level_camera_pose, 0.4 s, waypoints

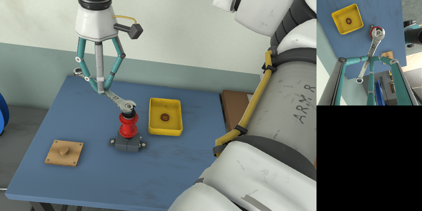R -95 388 427, 0 100 0, -75 0 -66, 8, tips 0 -10 200, 7 9 201, 0 10 200. Camera 554, 8 71 70, 99 -11 0
R476597357500600500425500434008t500500500i500500500m500500500

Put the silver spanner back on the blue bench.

R476597356500600500428500431057t500533484i458471473m536469474
